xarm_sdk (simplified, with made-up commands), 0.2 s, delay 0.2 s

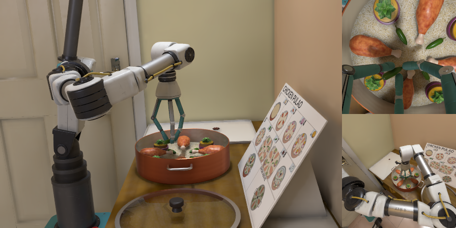R 456 -251 106, 0 0 -100, 95 -31 0, 16, tips 0 -15 199, 12 7 199, -12 7 200. Base. Camera 564 -1601 549, -7 96 -25, 100 6 -7
arm.set_servo_cartesian([456.4, -251.2, 106.1, -179.9, 0.1, 72.1])
arm.set_gripper_position(78)
arm.move_thumb(0.0, -15.4, 199.0)
arm.move_index(12.4, 6.7, 199.1)
arm.move_middle(-11.9, 7.1, 199.9)
base.move(0.0, 0.0, 0.0)

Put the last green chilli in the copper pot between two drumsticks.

arm.set_servo_cartesian([461.8, -263.6, 95.2, -180.0, 0.0, 74.5])
arm.set_gripper_position(64)
arm.move_thumb(0.0, -14.3, 199.4)
arm.move_index(11.4, 5.7, 199.1)
arm.move_middle(-10.3, 5.4, 198.9)
base.move(0.0, -0.1, 0.0)
